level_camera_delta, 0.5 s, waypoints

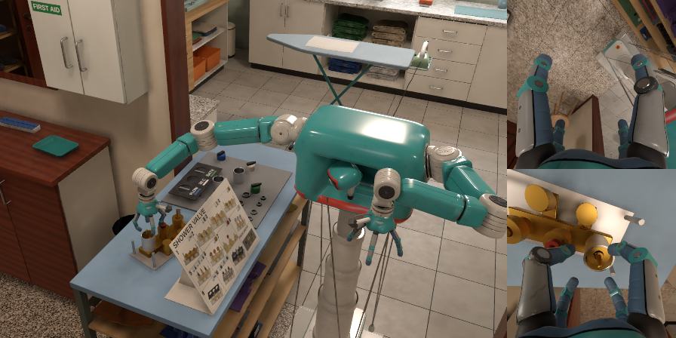R -363 1222 1438, -1 100 -1, -91 -1 -41, 62, tips 0 -38 123, 38 0 123, 0 38 123, -38 0 123. L 369 958 1060, 0 100 0, -91 0 41, 126, tips 0 73 123, 73 0 123, 0 -73 123, -73 0 123. Base. Camera 1348, 1 55 83, 100 -2 0

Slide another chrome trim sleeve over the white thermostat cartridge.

R597485596501500500505t500497500i502500500m500503500r498500500 L500500501500500500500r500500500 B500500500
